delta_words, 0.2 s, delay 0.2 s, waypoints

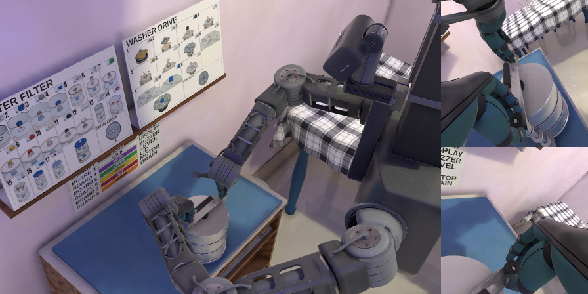R 86 1193 1067, 0 100 0, 21 0 98, 19, tips 15 29 124, 25 62 126, 6 64 125, -10 43 56. L -34 1193 920, 0 100 1, -46 0 -89, 21, tips 16 -29 124, 24 -64 125, 6 -64 125, -10 -43 56. Base. Camera 1390, 5 68 73, 100 -7 0

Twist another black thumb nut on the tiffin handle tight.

R near 1 ccw 3 close 14t500501500i500499500m500499500r500499501 L right 1 ccw 3 close 14t500499500i500501500m500501500r500500500 B500500500
